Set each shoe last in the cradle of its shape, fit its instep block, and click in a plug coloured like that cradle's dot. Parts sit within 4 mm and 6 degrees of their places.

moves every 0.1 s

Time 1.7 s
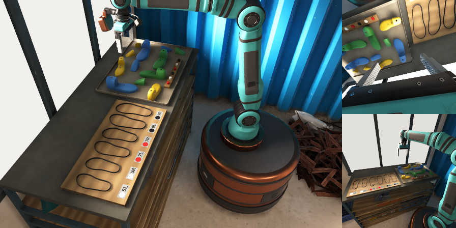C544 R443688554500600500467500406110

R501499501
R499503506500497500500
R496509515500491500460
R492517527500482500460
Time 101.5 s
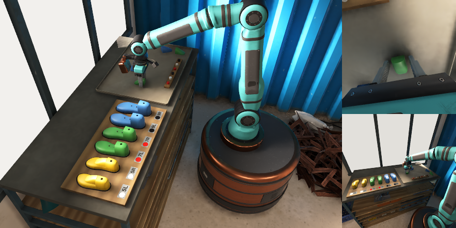C544 R456755570500600500481500402050

hold
hold
hold
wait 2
R500486497
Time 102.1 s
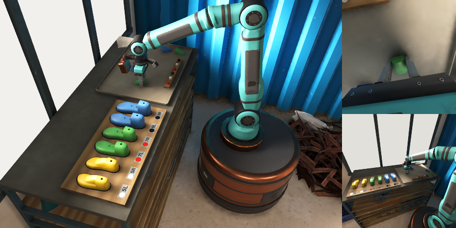C544 R457755570500600500481500402035

R499474491
R495462474
R492461454
R488467435500501500500
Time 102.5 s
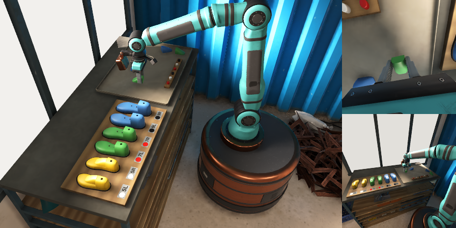C544 R455744561500600500481500402035

R486475423
R484482417500502500500
R484487414499502500500
R484488413499502500500
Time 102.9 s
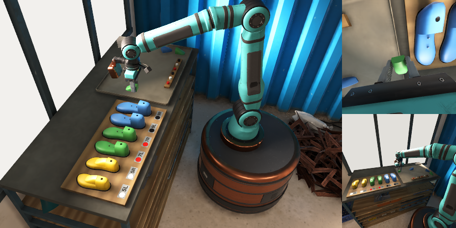C544 R450739537500600501479501402035

R484488413499502500500
R484489413499502500500
R484489413499502500500
R484489414499502500500
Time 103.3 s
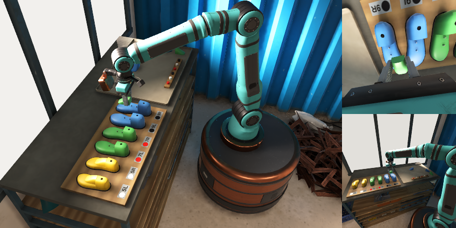C544 R445735505500600501477501403035

R484489414499502500500
R484489414499502500500
R484490413499502500500
R484494414
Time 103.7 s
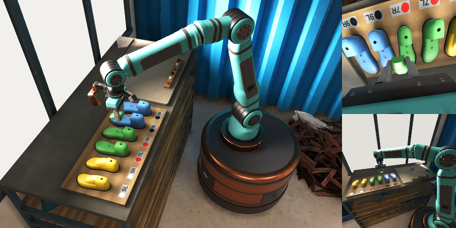C544 R440731476501600501475501403035

R485500417499502500500
R487512429
R490523444
R494531466
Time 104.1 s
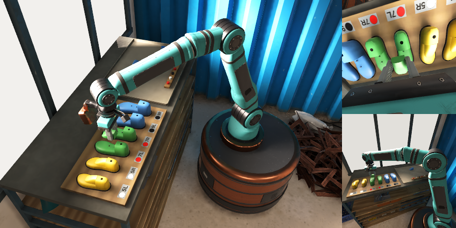C544 R436736453501600500473501404035

R497532484
R500522495
R501511500
hold
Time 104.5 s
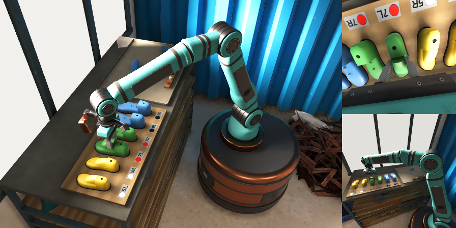C544 R435743450501600500473500404035

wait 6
R501498501
hold
hold
R503499500
R505501499
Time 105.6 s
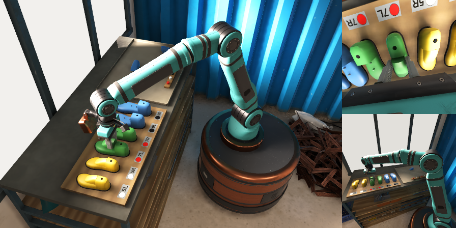C544 R435744451501600500473500404035

R505504499
R504506500
R502508500
R501508501
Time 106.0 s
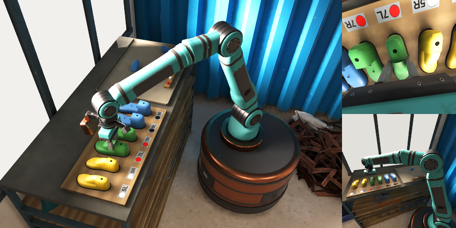C544 R436746450501600500473500404035

hold
hold
hold
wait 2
R501500500500500501514
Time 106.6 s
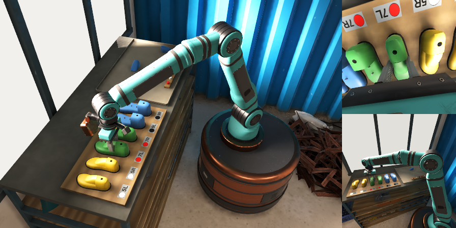C544 R436747450501600500473500404035

hold
hold
R501498501500500500500
R501491501
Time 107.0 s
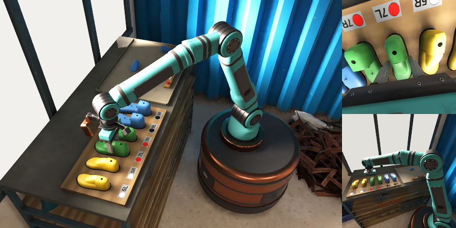C544 R436748450500600500473500404049

R501479501
R502465503500501500500
R504455508500502500500
R509455521500506500500
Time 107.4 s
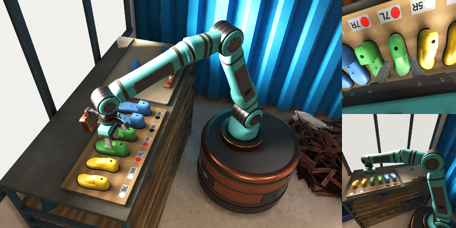C544 R436739451500600500472500404049

R516462540500511500500
R522474558500517500503
R527486570500522500500
R529495575500526500500
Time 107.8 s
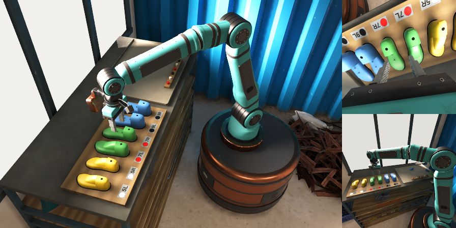C544 R442729467500600499457500410052

R530500576500529500500
R529502576501531500500
R529503575501533500500
R528504575501535500500
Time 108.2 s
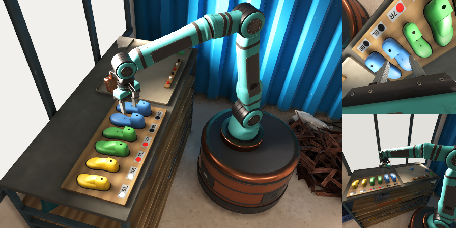C544 R451730492500600499429499430052

R528504574501536500500
R528504573501537500500
R527503572501538500500
R527503572501538500500
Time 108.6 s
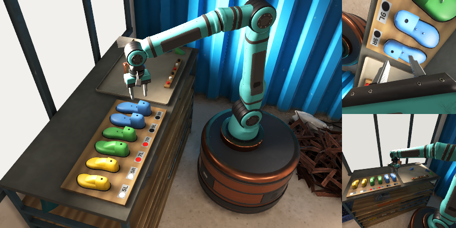C544 R459732517500600499406500465052

R527503572501539500500
R527504571501539500500
R527503570501540500500
R526503570501540500500
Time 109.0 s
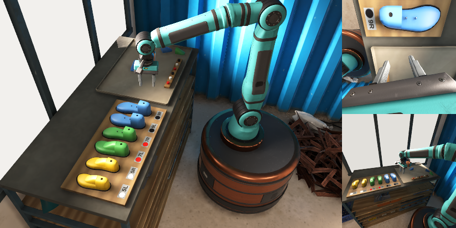C544 R467733540500600499400500509052

R526503570501540500500
R526503570501539499500
R526503570500539499500
R527503571500539499500
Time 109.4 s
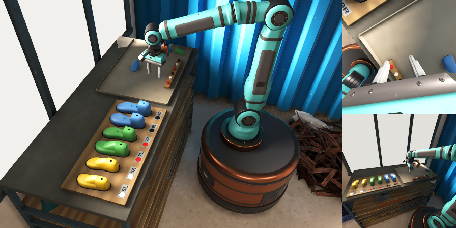C544 R475734563500600499415500552052

R527504571501540500500
R527504572501539500500
R527504572501538500500
R527503573501537500500
